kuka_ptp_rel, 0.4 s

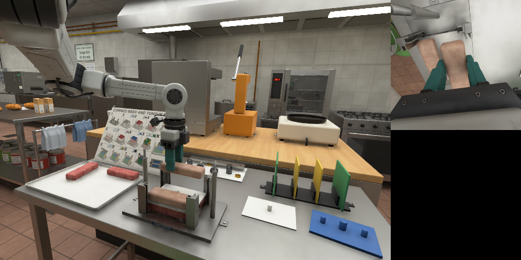R joints -56 72 104 113 -68 -84 27, 693 -29 142, 0 0 -100, 100 5 0, 42. Torso joints 585. Base. Camera 159 -352 400, 88 41 -22, 43 -90 3

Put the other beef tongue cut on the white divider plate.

PTP_REL {A1 0.02, A2 -0.36, A3 0.37, A4 -0.35, A5 0.44, A6 0.30, A7 0.14}
GRIP(32.3)
